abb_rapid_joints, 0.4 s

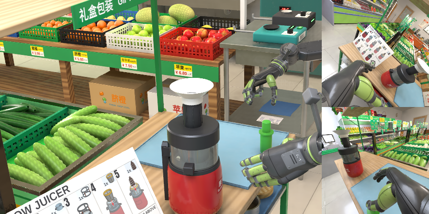R joints 98 124 -107 124 135 -46 -16, 283 -353 202, 4 69 -72, 99 7 13, 63, tips 15 8 124, 24 85 126, 7 86 125, -10 40 66, -22 40 60. L joints 7 51 45 134 97 -97 85, 331 284 347, 15 -88 -45, -89 -32 32, 96, tips 15 12 123, 21 -106 124, 4 -106 125, -13 -107 122, -28 -104 102. Torso joints 473. Base. Camera 453 1290 905, 10 -91 -40, -99 -8 -6
T_ROB_R: MoveAbsJ [97.7,123.5,-106.9,123.8,134.5,-46.2,-15.8], vmax, fine, tool0;
T_ROB_R: g_MoveTo 62.6;
T_ROB_R: Set_thumb [14.7,8.0,124.4];
T_ROB_R: Set_index [23.5,85.5,125.6];
T_ROB_R: Set_middle [6.5,85.6,125.5];
T_ROB_R: Set_ring [-10.1,40.5,66.2];
T_ROB_R: Set_little [-21.5,39.5,59.7];
T_ROB_L: MoveAbsJ [7.3,50.6,45.5,134.2,96.8,-97.3,85.0], vmax, fine, tool0;
T_ROB_L: g_MoveTo 96.0;
T_ROB_L: Set_thumb [15.0,12.0,123.1];
T_ROB_L: Set_index [21.1,-105.7,124.2];
T_ROB_L: Set_middle [4.0,-106.2,125.3];
T_ROB_L: Set_ring [-12.5,-106.9,121.5];
T_ROB_L: Set_little [-28.1,-104.4,102.2];
Set_torso [473.3];
Set_base [0.0,0.0,0.0];

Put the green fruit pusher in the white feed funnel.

T_ROB_R: MoveAbsJ [95.7,121.9,-112.1,118.1,135.0,-47.9,-18.0], vmax, fine, tool0;
T_ROB_R: g_MoveTo 62.8;
T_ROB_R: Set_thumb [14.8,8.0,124.4];
T_ROB_R: Set_index [23.4,85.6,125.5];
T_ROB_R: Set_middle [6.5,85.7,125.5];
T_ROB_R: Set_ring [-10.1,40.5,65.4];
T_ROB_R: Set_little [-21.1,39.6,59.4];
T_ROB_L: Set_thumb [15.0,11.9,123.1];
T_ROB_L: Set_index [21.1,-105.6,124.2];
Set_base [-0.2,0.0,0.0];
